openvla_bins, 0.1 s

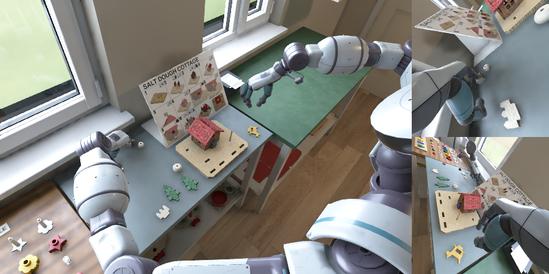R 211 -148 1146, -8 65 75, -100 -3 -8, 21, tips 21 37 153, 30 78 155, 6 79 154. L -373 64 1102, -35 45 82, -43 70 -57, 40, tips 23 -36 134, 30 -137 151, 9 -56 78. Base. Camera 926, 6 -66 -75

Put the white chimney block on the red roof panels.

128 128 128 128 128 128 44 128 128 128 128 128 128 128 128 128 128 133 123 128 128 128 84 128 128 128 128 128 128 128 128 128 128 128 128
